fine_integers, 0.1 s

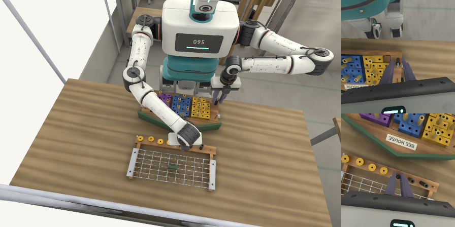R 508 -49 58, -26 -2 -97, -7 100 0, 15. L 272 138 82, 0 0 -100, -7 100 0, 28. Base. Camera 826 -118 878, -50 1 -87, -4 100 4
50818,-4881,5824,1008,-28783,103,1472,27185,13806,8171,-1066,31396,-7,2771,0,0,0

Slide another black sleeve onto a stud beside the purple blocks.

50816,-4884,6325,1010,-28802,82,0,27186,13806,8570,-1070,31400,-6,2771,-12,1,-1
